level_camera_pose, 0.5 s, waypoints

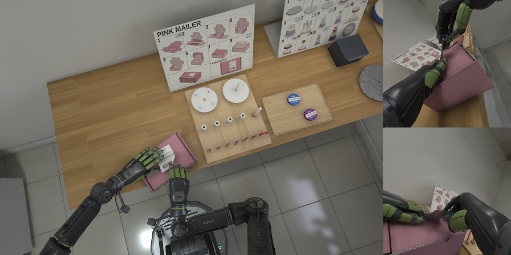R -83 939 45, -19 58 79, 15 -78 61, 0, tips 18 52 116, 21 69 126, 5 49 120, -13 60 121, -28 63 109. L -195 1029 55, 30 92 26, -71 40 -59, 31, tips 55 -104 74, 27 -144 96, 5 -155 100, -18 -145 97, -39 -123 85. Base. Camera 1050, 0 97 22, 100 0 0
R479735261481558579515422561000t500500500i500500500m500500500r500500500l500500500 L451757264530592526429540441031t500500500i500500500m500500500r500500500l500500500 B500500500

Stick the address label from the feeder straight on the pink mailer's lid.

R480733261481558579515422561062t495444506i500504499m500525506r500513501l500513500 L451759263527593523429536440015i500504504m498508508r500505506
